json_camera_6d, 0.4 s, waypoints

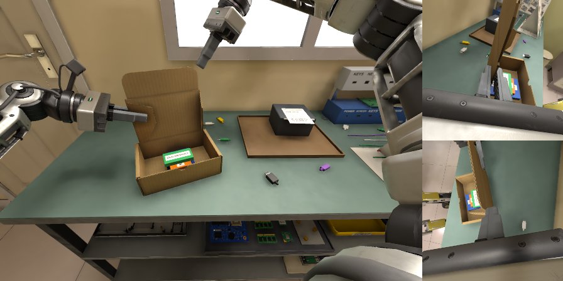R -24 -199 421, -54 77 34, -35 -57 74, 0. L -178 -62 422, 88 7 47, 35 57 -74, 8. Base. Head -28 38. Camera 1138, 0 -79 -61
{"right": {"position": [-0.024, -0.199, 0.421], "rotation": [-0.766, -0.279, -0.579, -0.353, -0.572, 0.741], "gripper": 0.000}, "left": {"position": [-0.178, -0.062, 0.422], "rotation": [0.320, -0.817, -0.480, 0.351, 0.573, -0.741], "gripper": 0.008}, "base": [0.000, 0.000, 0.000], "head": [-0.497, 0.660]}

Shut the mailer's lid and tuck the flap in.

{"right": {"position": [-0.067, -0.199, 0.411], "rotation": [-0.890, -0.039, -0.454, -0.352, -0.573, 0.740], "gripper": 0.000}, "left": {"position": [-0.178, -0.062, 0.422], "rotation": [0.320, -0.817, -0.480, 0.352, 0.573, -0.740], "gripper": 0.008}, "base": [0.000, 0.000, 0.000], "head": [-0.494, 0.660]}
